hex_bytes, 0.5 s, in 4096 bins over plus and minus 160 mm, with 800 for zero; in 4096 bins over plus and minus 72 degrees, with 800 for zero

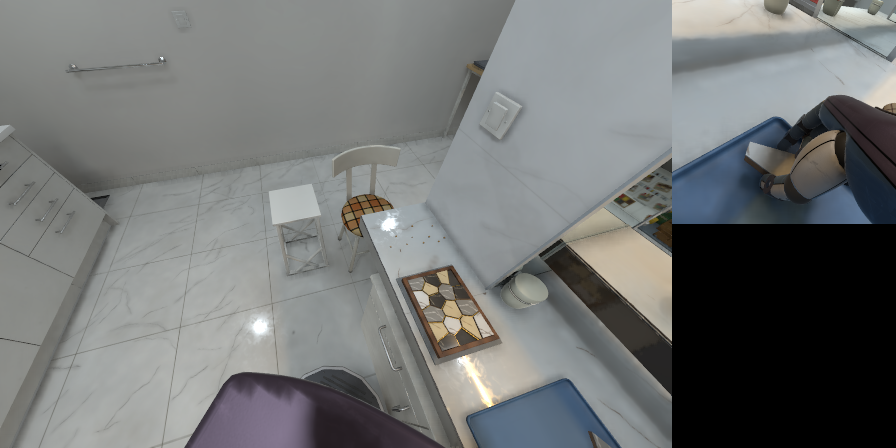R 663 708 -323, 31 93 22, 63 -2 -78, 15, tips 13 20 105, 13 59 105, 5 36 63, -8 34 55, -18 33 50. Base. Camera 727, 0 78 62, 100 0 0

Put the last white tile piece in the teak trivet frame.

80B8007E2800800800FFF8078587EB8097A77EA8018007CE8008007D980F8007E0800800800
